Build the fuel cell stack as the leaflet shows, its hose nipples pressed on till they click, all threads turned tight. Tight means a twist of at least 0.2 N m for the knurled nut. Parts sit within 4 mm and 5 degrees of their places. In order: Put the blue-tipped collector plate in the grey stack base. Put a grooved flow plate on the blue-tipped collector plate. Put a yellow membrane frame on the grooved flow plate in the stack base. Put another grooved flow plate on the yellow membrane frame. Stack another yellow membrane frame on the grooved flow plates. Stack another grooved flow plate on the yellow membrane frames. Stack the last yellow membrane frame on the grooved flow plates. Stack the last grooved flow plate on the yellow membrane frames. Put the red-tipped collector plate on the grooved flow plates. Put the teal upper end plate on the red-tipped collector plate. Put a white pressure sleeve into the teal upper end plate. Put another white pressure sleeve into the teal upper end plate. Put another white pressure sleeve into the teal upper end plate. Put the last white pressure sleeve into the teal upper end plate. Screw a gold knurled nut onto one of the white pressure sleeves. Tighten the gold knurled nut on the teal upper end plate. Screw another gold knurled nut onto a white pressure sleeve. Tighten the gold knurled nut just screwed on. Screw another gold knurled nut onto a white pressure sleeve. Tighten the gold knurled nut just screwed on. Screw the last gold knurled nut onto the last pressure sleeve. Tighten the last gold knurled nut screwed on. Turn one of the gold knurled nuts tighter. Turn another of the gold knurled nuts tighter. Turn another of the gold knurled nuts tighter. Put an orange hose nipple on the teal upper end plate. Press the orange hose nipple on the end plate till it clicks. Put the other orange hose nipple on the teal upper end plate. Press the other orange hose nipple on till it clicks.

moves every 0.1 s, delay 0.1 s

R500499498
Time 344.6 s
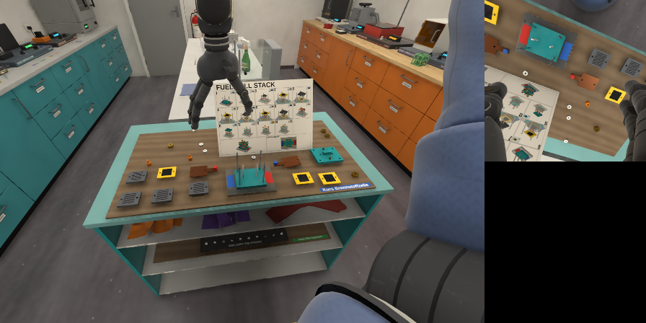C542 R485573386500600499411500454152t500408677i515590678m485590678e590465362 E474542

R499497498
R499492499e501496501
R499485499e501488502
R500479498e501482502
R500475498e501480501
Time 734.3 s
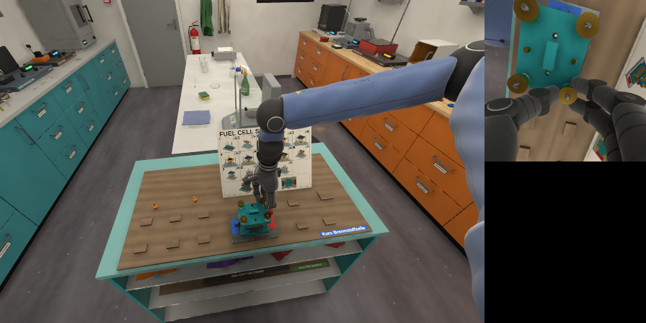C542 R520652366500600500465500594012t500482676i515516678m485516678e622533361 E496542

Rt500498500i500503500m500503500e500496499
Rt500497499i500504499m500504499
Ri500503500m500504500
hold
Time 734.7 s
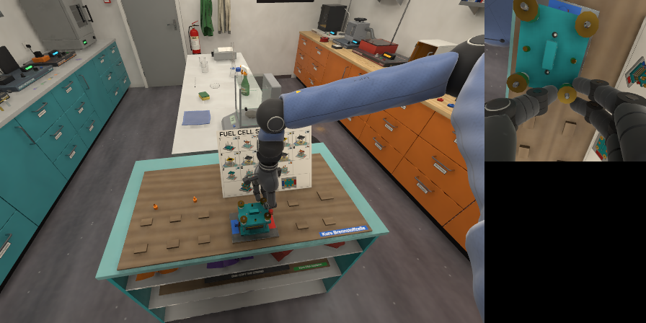C542 R521652366500600500465500594018t500479676i515519678m485518678e621530361 E496542

Rt500501500i500501500m500501500
R498497498500496500500t500500501i500501500m500502500e500494499
R498496499500490500500t500499501i500501500e498488499
R499495499500478500500i500501500e500488498
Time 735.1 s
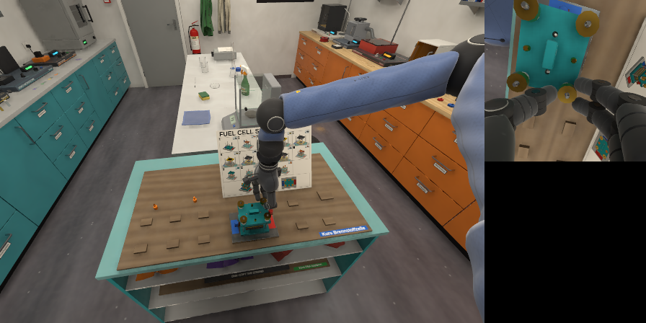C542 R521652366500600500463500593021t500478676i515521678m485521678e621529361 E496542

R500494499500464500500e501490497
R500494499500454499500
R500495500500451499500
R499497500500451499500e500494499
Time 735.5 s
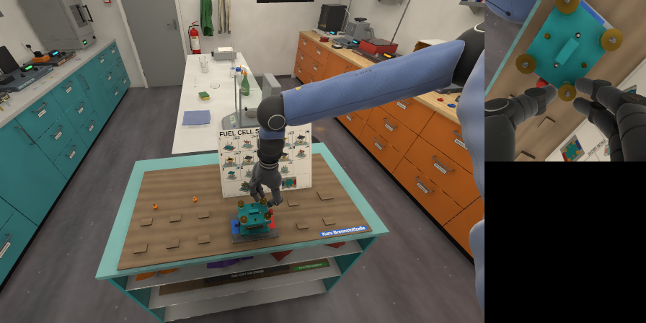C542 R521650366500600500425500566023t500477677i515522678m485522678e620524360 E496542

R499498500500451500500
R498498499500451500500e498494499
R499498499500451499500
R499498500500451499500e498491499
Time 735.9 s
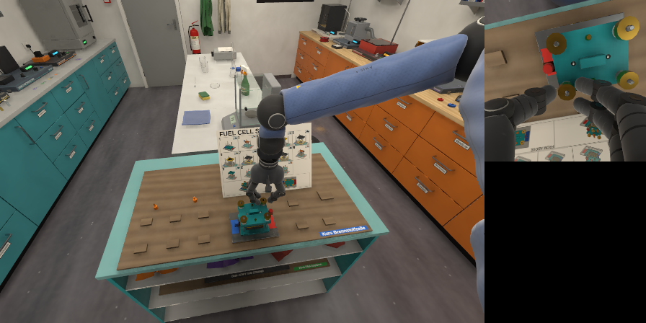C542 R521650366500600500400500500023t500477677i515522678m485522678e619521360 E496542

R498499500500451499500
R498499499500452499500
R499499499500453500500
R499498499500454500500
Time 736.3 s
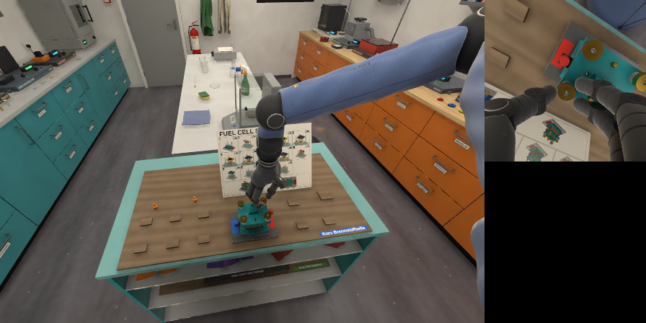C542 R520650367501600500424500435023t500477677i515522678m485522678e617518360 E496542

R499498499500453500500
R498499499500451499500
R498499499500450499500
R497499499500451500500e499494499
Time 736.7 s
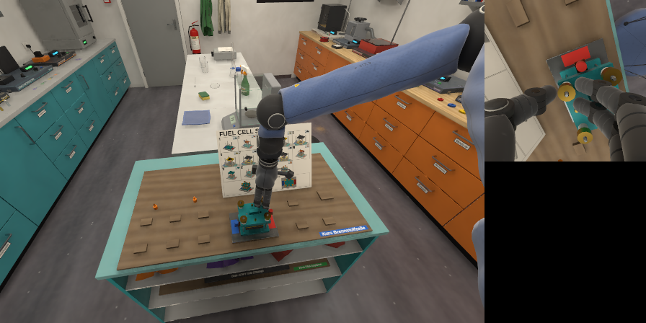C542 R520650367500600500484500401023t500477677i515522678m485522678e617516360 E496542

R498499499500451500500
R499499498501451499500
R499498498501451500500e499493498
R499498498500451500500
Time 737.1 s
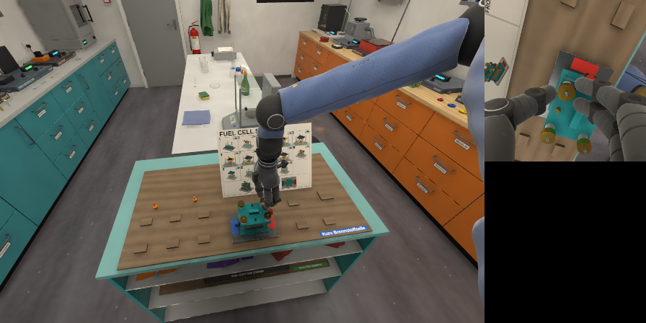C542 R520650367500600500553500415023t500477677i515522678m485522678e615514360 E496542

R499498498500451499500
R498499498500450499500e497495500
R499499499500450500500
R499499499500451500500e498492498
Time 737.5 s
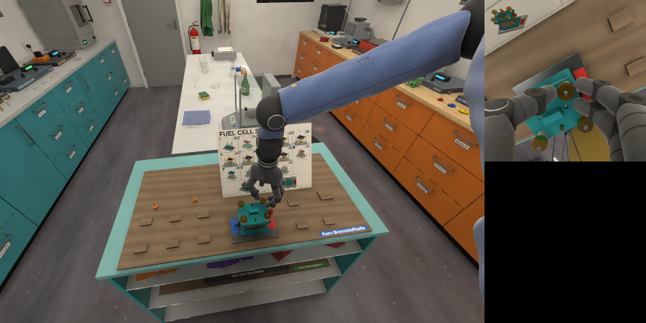C542 R520650366500600500596500472023t500477677i515522678m485522678e613510359 E496542

R500499498500451499500
R499498498500451499500
R500499498500451500500e498493498
R500498499500451500500
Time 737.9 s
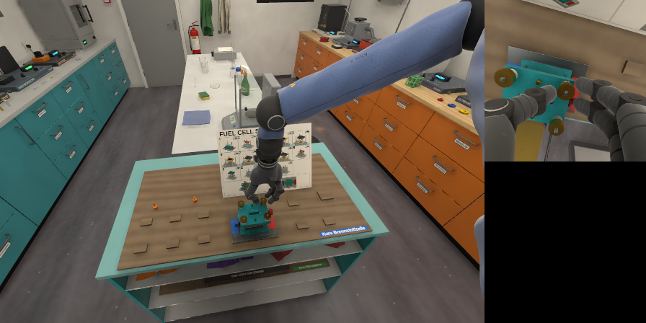C542 R520650366500600500591500542023t500477677i515522678m485522678e612507359 E496542

R499499499500452500500
R499502499500456499500e497495500
R499504499500465499500
R499505499500477500500
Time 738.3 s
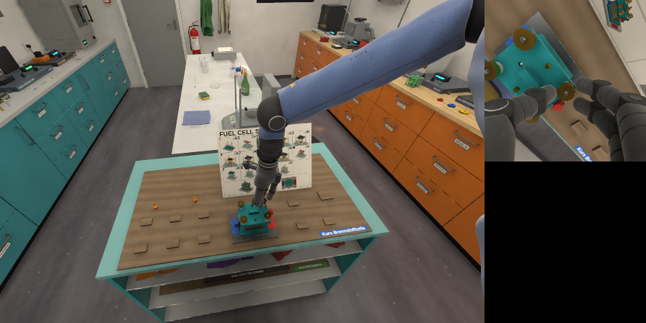C542 R520650366500600500543501590023t500477677i515522678m485522678e609503359 E496542

R500504499500488500500
hold
hold
hold
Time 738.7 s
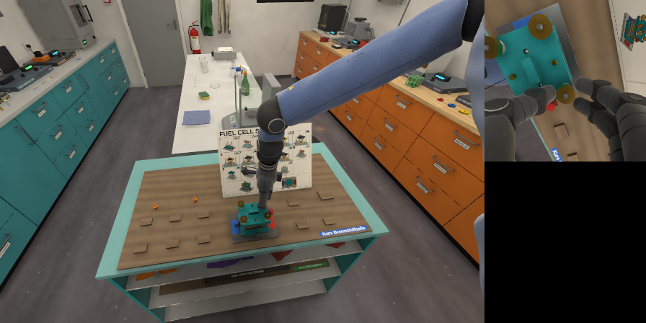C542 R520652366500600499522501598024t500476677i515522678m485522678e608503359 E496542

R498499498500501500500t500504500i500496500m500496500
R498499497500503500500t500505500i500495500m500495500
R498499498500506500500t500505500
R499498499500511500500t500499500i500495500m500495500
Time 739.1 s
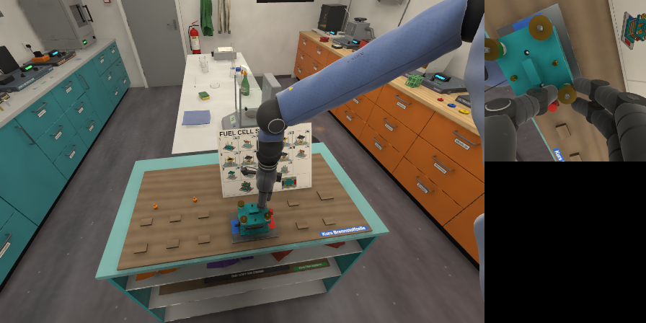C542 R520652366500600499525501597017t500479677i515519678m485519678e608503359 E496542

R499499499500522500500i500500499m500495500
R498499499501534500500t500512495i500493497m500493497e505507501
R498499499500543500500t500523491i500485494m500486494
R498498499500547500500t500530486i500479491m500480490e506509501
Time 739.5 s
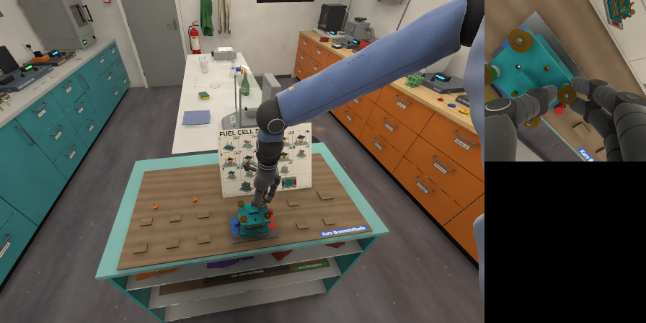C542 R520652366500600500559500581014t500481676i515517677m485516678e609505359 E496542

R499498500500549501500t500528486m500479490
R499498500501549500500e507511501
R499498500500550500500e505509501
R499498500500550500500
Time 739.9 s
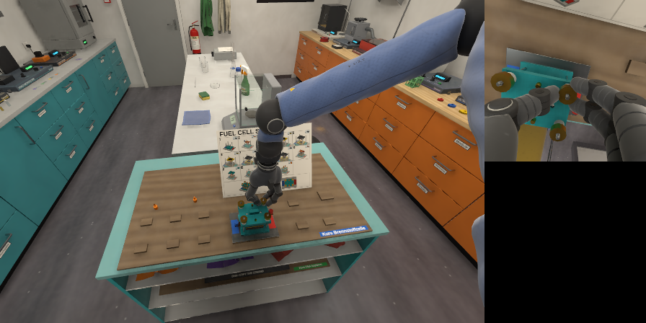C542 R520653366500600500597500523011t500482676i515516677m485516677e612510360 E496542

R499498500500550500500
R500498500500550500500e507510500
R500498500501550501500
R500498499501550500500e506509500
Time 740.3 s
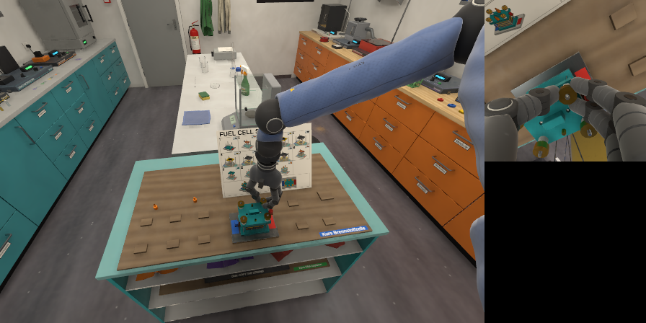C542 R520653366500600500588500452011t500482676i515516677m485516677e613513360 E496542

R500498499500549500500
R500498499500549500500e506509500
R500498499500550501500
R500498499500550501500e506508499
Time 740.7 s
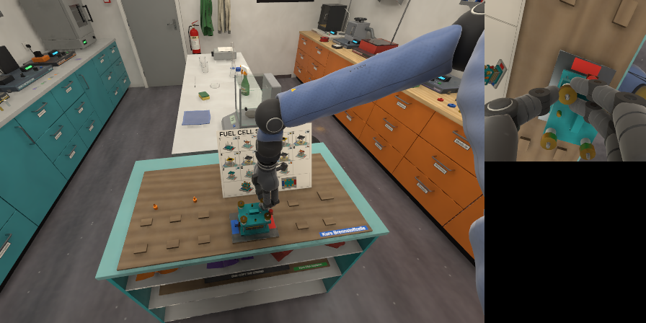C542 R520653367500600500535500406011t500482676i515516677m485516677e615517360 E496542

R500498499500550500500
R500498498500549500500
R500498498500544500500e506509499
R500498498500537500500
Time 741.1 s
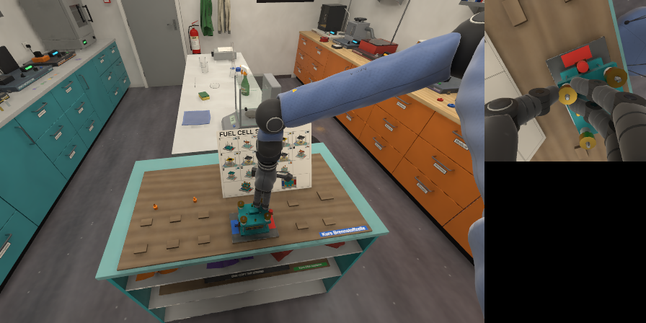C542 R520653367500600500466500406011t500482676i515516677m485516677e617520361 E496542

R499498498501529500500
R499498498501523500500
R499498498500517500500
R499498498500514500500e503501499
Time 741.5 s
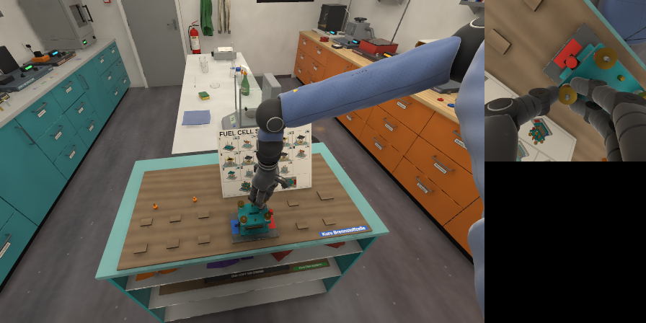C542 R521653367500600500432501427011t500482676i515516677m485516677e618522361 E496542

R499498498500512500500
R499498498500511500500
R499498498500509500500
R499498498500506500500
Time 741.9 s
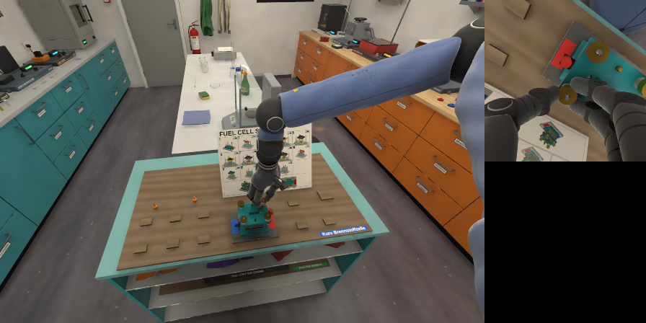C542 R521652367500600500421500439011t500482676i515516677m485516677e618523360 E496542

R499498498500505500500
R499498498500504500500
R499498498500504500500
R499498498501504500500
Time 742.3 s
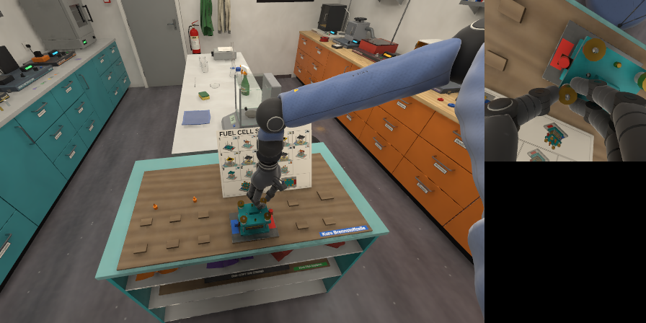C542 R521652367500600500417500444011t500482676i515516677m485516677e618523360 E496542

R499498498501504500500
R499498499500504500500
R499498499500504500500
R499498498500504500500
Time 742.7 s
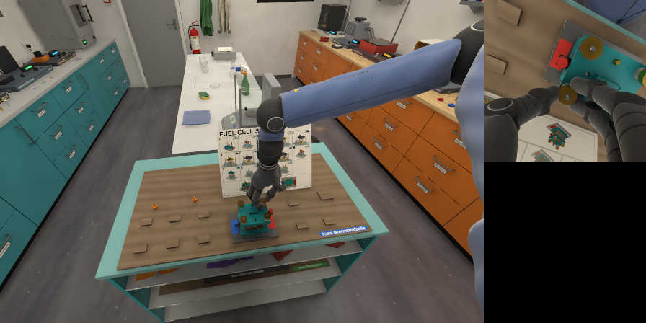C542 R521652367500600500414500449011t500482676i515516677m485516677e619524360 E496542

R499498498500504500500
R499498499500504500500
R499498499500505500500
R499498498500505500500
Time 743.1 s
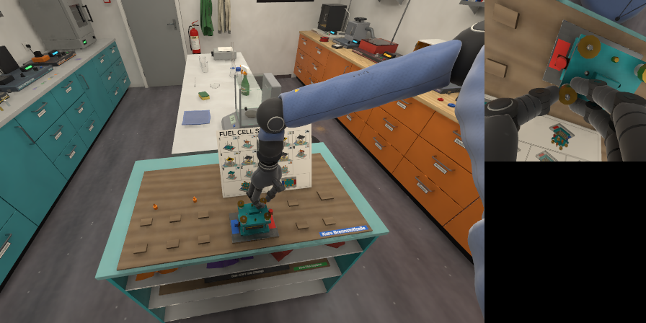C542 R521653367500600500411500454011t500482676i515516677m485516677e619524360 E496542

R499498498500504500500
R499498499500504500500
R499498499501505499500
R499498498501505499500e501497500
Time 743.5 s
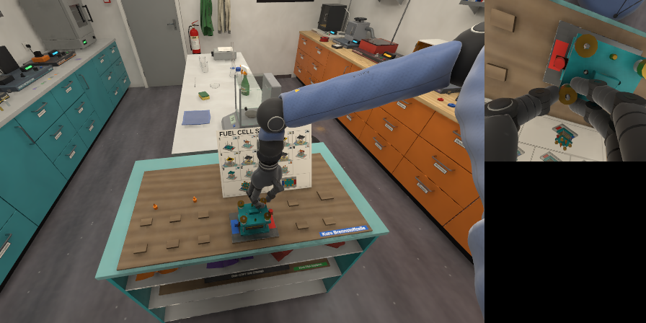C542 R521653367500600499409500459011t500482676i515516677m485516677e619525360 E496542

R498498498500507500500
R499498498500510500500
R499498498500509500500
R499499499500497500500
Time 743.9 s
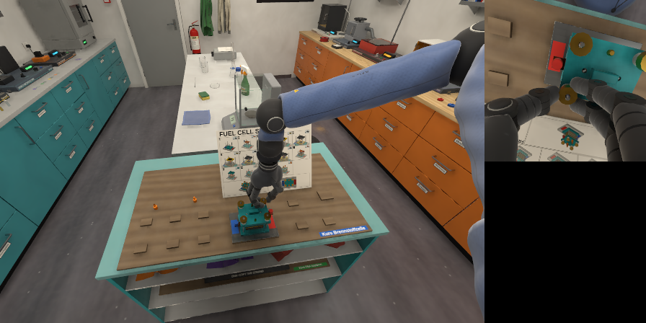C542 R521653366500600500405500468012t500482676i515515677m485517677e619524360 E496542

hold
hold
hold
hold
R499498499500504500500t500515494i500489496m500488496
